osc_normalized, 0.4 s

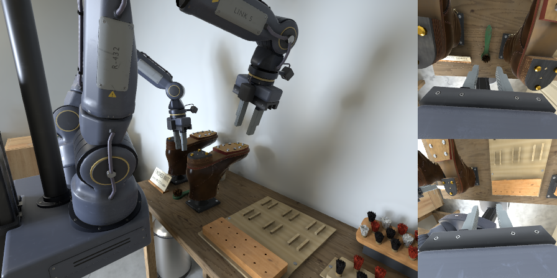R 387 -291 352, 0 34 -94, -1 -94 -34, 36. L 407 64 204, 1 -10 -100, 2 -99 10, 36. Base. Camera -43 -671 473, 61 75 -27, 78 -63 0

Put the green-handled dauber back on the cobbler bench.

[0.000, 0.000, 0.000, 0.000, 0.000, 0.000, 0.34, -0.001, 0.068, 0.517, 0.000, 0.000, 0.000, 0.34, 0.000, 0.000, 0.000]
